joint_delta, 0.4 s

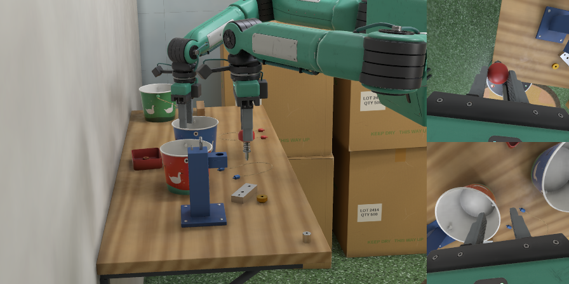R joints 99 58 -111 97 -88 75 -112, 599 -380 175, 1 0 -100, -50 -86 0, 42. L joints 99 37 -93 105 -83 90 -123, 562 141 292, -1 0 -100, -18 -98 0, 34. Torso joints 691. Base. Camera 942 1497 734, -21 -93 -31, -97 23 -3

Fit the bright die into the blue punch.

R505451489616478485665500 L502500501500501501500490 T498 B500500500
